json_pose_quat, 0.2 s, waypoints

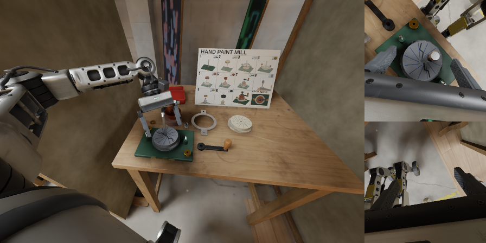R 269 -380 155, 0 0 -100, 0 -100 0, 110. L 374 226 98, -33 -47 -82, -82 57 0, 110. Base. Head 25 42. Camera 116 35 412, 67 31 -67, 42 -91 0
{"right": {"position": [0.269, -0.380, 0.155], "rotation": [0.000, -1.000, 0.000, 0.000], "gripper": 0.110}, "left": {"position": [0.374, 0.226, 0.098], "rotation": [0.267, 0.440, -0.846, 0.140], "gripper": 0.110}, "base": [0.000, 0.000, 0.000], "head": [0.435, 0.736]}

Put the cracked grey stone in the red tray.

{"right": {"position": [0.270, -0.379, 0.155]}, "left": {"position": [0.375, 0.226, 0.076], "rotation": [0.263, 0.436, -0.850, 0.137]}, "head": [0.422, 0.731]}
